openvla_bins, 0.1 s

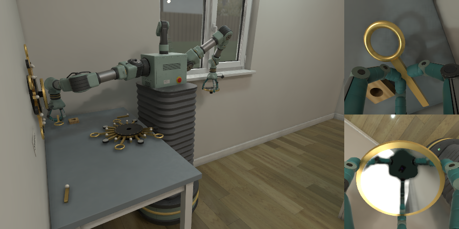R 351 -230 1925, -1 94 35, -78 21 -58, 137, tips 0 -79 147, 65 38 148, -66 38 147. L -722 41 1385, -1 94 35, -88 16 -45, 7, tips 0 18 132, 5 -6 131, -7 -6 130. Base. Camera 1404, 1 -94 -35

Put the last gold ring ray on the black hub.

128 128 128 128 128 128 219 128 128 128 128 128 128 128 128 128 128 125 127 128 128 128 0 128 128 128 128 128 128 128 128 128 128 128 128
